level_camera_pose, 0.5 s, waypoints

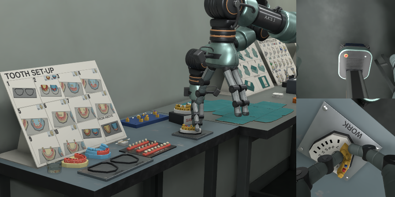R 180 425 1738, 0 100 8, 9 8 -99, 52, tips 0 -12 144, 12 12 144, -12 102 129. L 174 233 1148, 0 100 0, -56 0 83, 126, tips 0 75 145, 12 -74 147, -12 -74 147. Base. Camera 1293, 0 19 98, 100 -2 0
R545606684500600508509508401052t500500500i500500500m500500500 L544558537500600500444500583126t500500500i500500500m500500500 B500500500

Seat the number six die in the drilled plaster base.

R545608684499600508509508401049t500501500i500497499
